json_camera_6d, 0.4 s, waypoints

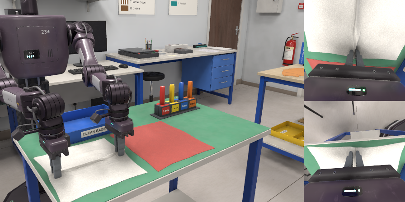R -283 213 807, -1 95 30, -61 -24 75, 9. L -110 173 935, 0 95 30, -61 -24 75, 8. Base. Camera 1264, 1 -95 -31
{"right": {"position": [-0.283, 0.213, 0.807], "rotation": [-0.790, 0.178, -0.587, -0.614, -0.238, 0.753], "gripper": 0.009}, "left": {"position": [-0.110, 0.173, 0.935], "rotation": [-0.792, 0.181, -0.583, -0.610, -0.242, 0.755], "gripper": 0.008}, "base": [0.000, 0.000, 0.000]}

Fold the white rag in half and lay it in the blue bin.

{"right": {"position": [-0.283, 0.209, 0.806], "rotation": [-0.791, 0.180, -0.585, -0.612, -0.244, 0.752], "gripper": 0.009}, "left": {"position": [-0.110, 0.169, 0.933], "rotation": [-0.792, 0.180, -0.583, -0.610, -0.244, 0.754], "gripper": 0.005}, "base": [0.000, 0.000, 0.000]}
